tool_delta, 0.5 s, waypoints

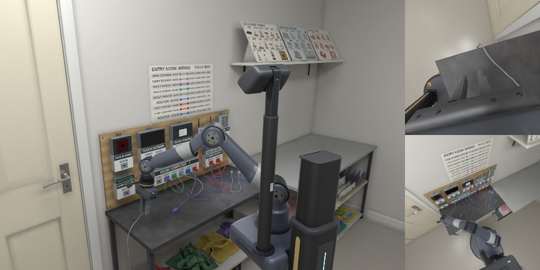R -274 711 1233, -10 99 -10, -70 0 71, 26. Base. Camera 820, 0 27 96, 100 0 0

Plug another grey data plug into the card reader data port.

R522547553503486452500
